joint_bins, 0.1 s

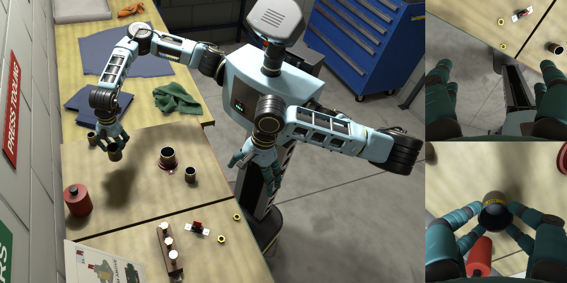R joints 115 60 -121 98 -80 80 94, 492 -321 995, 1 -1 -100, -50 87 -1, 31, tips 19 -25 130, 19 23 130, -19 22 130, -19 -23 130. L joints 142 51 -110 114 -52 98 -30, 368 184 1193, 0 0 -100, 0 -100 0, 112, tips 19 66 131, 19 -66 131, -19 -66 131, -19 66 131. Torso joints 721. Base. Camera 860 409 1878, -54 -41 -74, -67 74 7

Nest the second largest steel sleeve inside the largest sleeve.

132 133 129 147 127 130 142 36 128 128 128 128 128 128 128 128 128 128 128 128 128 128 128 128 128 128 128 255 128 128 128 128 128 128 128 128 128 128 128 128 128 128 128 128
